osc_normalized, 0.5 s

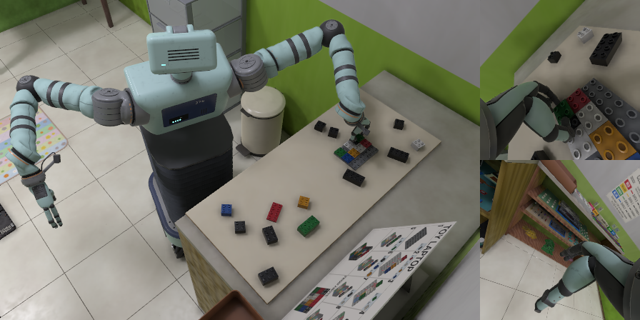R 264 -498 823, 0 0 -100, 100 0 0, 81, tips 13 -10 103, 18 89 104, 3 90 105. L 404 527 839, 11 -8 -99, 32 -94 12, 16, tips 14 -19 91, 15 -59 92, 5 -37 56. Base. Camera 1049 -216 1892, -55 24 -80, 41 91 0

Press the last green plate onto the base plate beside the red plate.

[0.000, 0.000, 0.000, 0.000, 0.000, 0.000, -1.00, 0.000, 0.000, 0.000, 0.000, 0.000, 0.000, 0.000, 0.000, 0.000, -0.003, 0.000, 0.006, 0.000, 0.000, 0.000, 0.54, -0.001, 0.028, 0.006, -0.006, -0.027, 0.001, 0.000, 0.000, 0.000, 0.000, 0.000, 0.000]
